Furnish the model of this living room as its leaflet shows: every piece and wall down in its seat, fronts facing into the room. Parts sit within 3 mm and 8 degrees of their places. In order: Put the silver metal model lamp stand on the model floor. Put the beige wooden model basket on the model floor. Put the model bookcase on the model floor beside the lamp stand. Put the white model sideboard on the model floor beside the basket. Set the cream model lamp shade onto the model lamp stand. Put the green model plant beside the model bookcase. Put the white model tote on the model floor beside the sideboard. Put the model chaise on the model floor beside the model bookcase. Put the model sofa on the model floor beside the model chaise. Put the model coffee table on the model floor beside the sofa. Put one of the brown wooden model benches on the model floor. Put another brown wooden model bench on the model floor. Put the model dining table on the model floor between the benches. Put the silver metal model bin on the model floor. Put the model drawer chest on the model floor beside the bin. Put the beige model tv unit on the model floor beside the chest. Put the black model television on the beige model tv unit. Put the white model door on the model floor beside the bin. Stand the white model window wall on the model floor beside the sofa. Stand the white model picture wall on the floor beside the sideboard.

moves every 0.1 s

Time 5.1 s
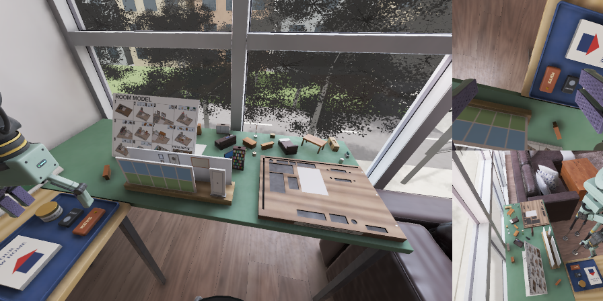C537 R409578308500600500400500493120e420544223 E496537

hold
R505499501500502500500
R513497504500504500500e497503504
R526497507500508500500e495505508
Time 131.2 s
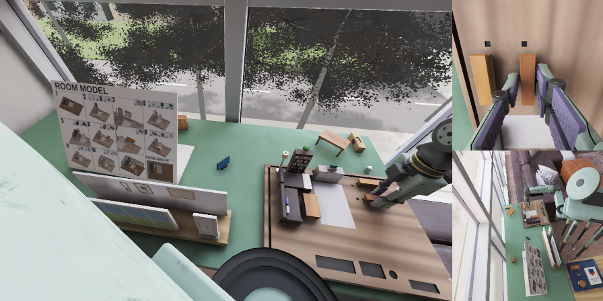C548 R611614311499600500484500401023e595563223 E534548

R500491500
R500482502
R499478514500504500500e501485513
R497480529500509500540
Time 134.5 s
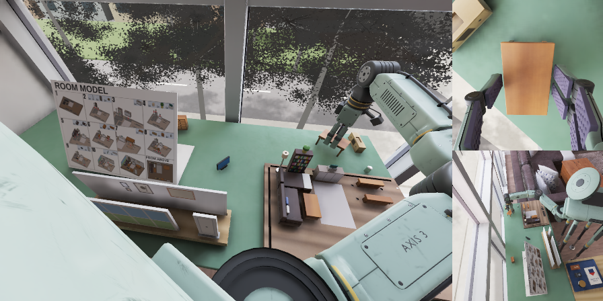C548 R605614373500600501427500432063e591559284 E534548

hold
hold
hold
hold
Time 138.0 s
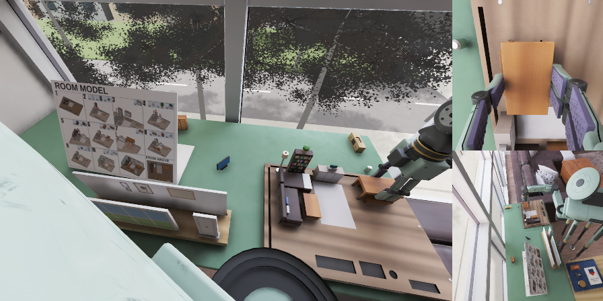C548 R613608318500600500484500401057e597561230 E534548

R500504500
hold
R500501500
hold
hold
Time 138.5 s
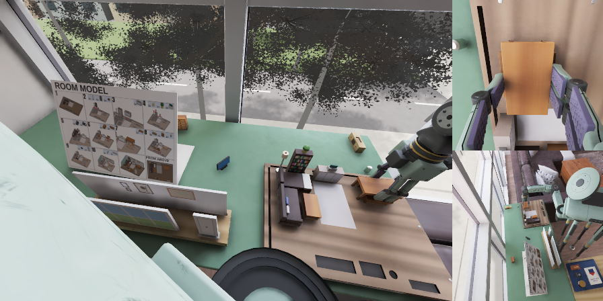C548 R613609318500600500485500401057e597561230 E534548

R500500500500500500510
R500500500500500500506
hold
hold
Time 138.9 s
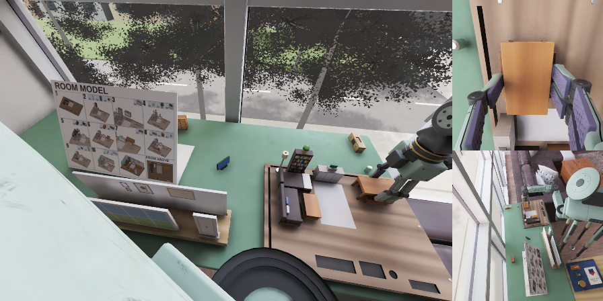C548 R613609318500600500485500401063e597561230 E534548

hold
hold
R500491500
R501482502e499490504
R507478512500499500500e500486515
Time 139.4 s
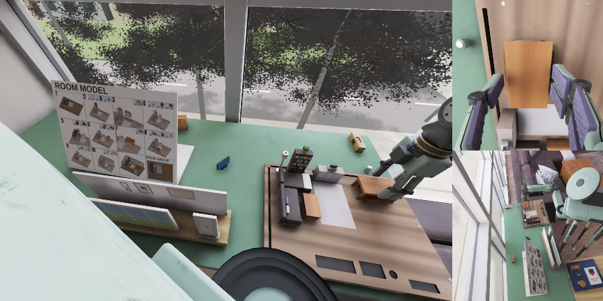C548 R613605319500600500485500401063e597560230 E534548

R514481524500498500469e502488528
R521489539500497500500e504493544
R525498547500496500500e503498551
R525506546500496499500
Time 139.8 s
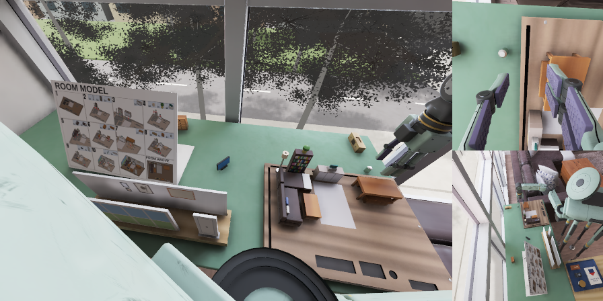C548 R622601335499600500489500401045e598556247 E534548

R521513537500497499500
R513521523500498499500
R506525510
R502523503
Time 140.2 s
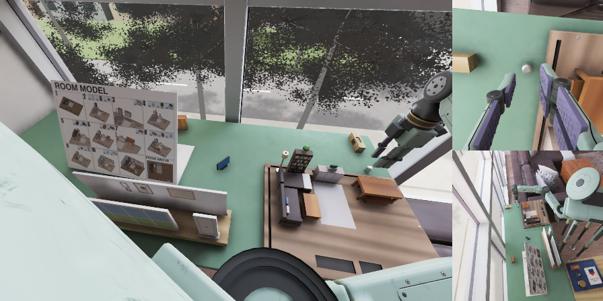C548 R627609343499600500492499400032e598561259 E534548

R501517501e501506497
hold
hold
R500500499
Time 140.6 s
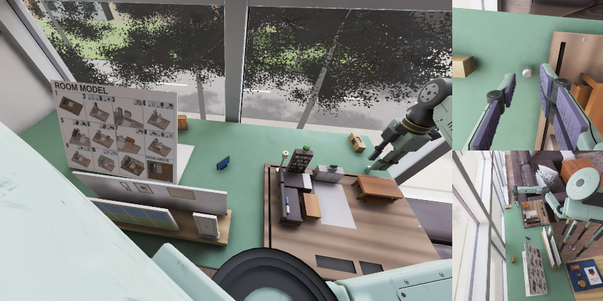C548 R627612343500600500492500400032e598562258 E534548

hold
hold
hold
R500506501
R500512501
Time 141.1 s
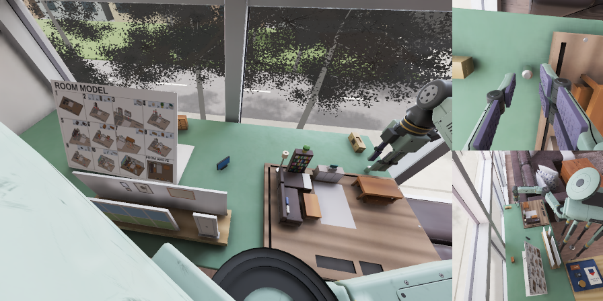C548 R627614343500600500492500400032e598563258 E534548

R500516501
R500516500
R500513500
R500510500
